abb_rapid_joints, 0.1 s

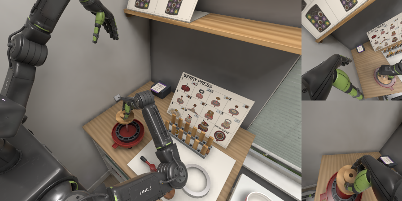R joints 65 27 -48 103 83 -81 23, 439 5 1071, -31 26 -92, 64 77 1, 28, tips 16 17 124, 14 75 125, 7 45 63, -10 43 56, -22 42 51. L joints 137 3 -86 30 96 -113 33, 499 93 1420, -22 -3 -97, -97 -9 22, 96, tips 15 12 123, 21 -106 124, 4 -106 125, -13 -107 122, -28 -104 102. Torso joints 440. Base. Camera 107 -417 1651, 58 43 -69, 58 -81 -2
T_ROB_R: MoveAbsJ [65.5,26.6,-47.9,103.4,82.7,-80.7,23.3], vmax, fine, tool0;
T_ROB_R: g_MoveTo 28.0;
T_ROB_R: Set_thumb [15.7,16.9,124.3];
T_ROB_R: Set_index [14.5,75.2,125.3];
T_ROB_R: Set_middle [6.5,44.7,63.1];
T_ROB_R: Set_ring [-9.8,43.1,56.1];
T_ROB_R: Set_little [-21.7,41.5,51.1];
T_ROB_L: MoveAbsJ [136.9,3.2,-86.2,29.6,95.9,-112.9,33.0], vmax, fine, tool0;
T_ROB_L: g_MoveTo 96.0;
T_ROB_L: Set_thumb [15.1,12.0,123.1];
T_ROB_L: Set_index [21.1,-105.6,124.2];
T_ROB_L: Set_middle [4.0,-106.2,125.3];
T_ROB_L: Set_ring [-12.5,-106.9,121.5];
T_ROB_L: Set_little [-28.1,-104.4,102.2];
Set_torso [439.5];
Set_base [0.0,0.0,0.0];

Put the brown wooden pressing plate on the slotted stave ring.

T_ROB_R: MoveAbsJ [64.3,27.0,-48.2,103.7,82.0,-80.0,22.8], vmax, fine, tool0;
T_ROB_R: g_MoveTo 12.8;
T_ROB_R: Set_thumb [17.3,36.9,120.3];
T_ROB_R: Set_index [16.9,56.5,121.5];
T_ROB_R: Set_middle [6.6,44.2,63.1];
T_ROB_R: Set_ring [-9.9,43.4,56.0];
T_ROB_R: Set_little [-21.1,41.1,51.5];
Set_base [0.0,-0.1,0.0];
